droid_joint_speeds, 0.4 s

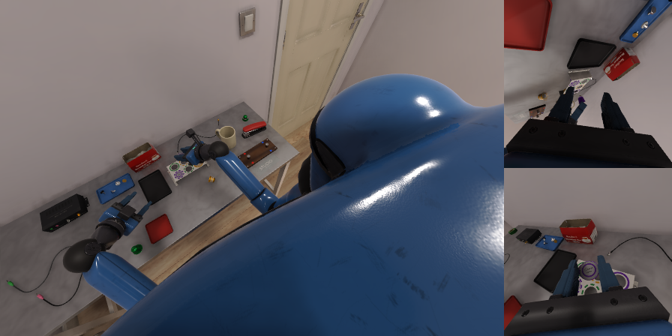R joints -6 1 112 28 -58 159, 594 -69 920, 74 49 -47, 49 -86 -13, 36. L joints 10 -7 130 39 -83 -84, 492 147 940, 62 -52 -59, 78 29 56, 51. Torso joints 630. Base. Camera 80 -42 1538, 37 -31 -88, -65 -76 0

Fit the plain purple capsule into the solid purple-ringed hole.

[0.07, 0.07, -0.15, -0.34, -0.04, -0.03, 0.65, -0.02, 0.02, 0.03, -0.08, -0.01, -0.02, 0.46, 0.000, 0.000, 0.000, 0.000]
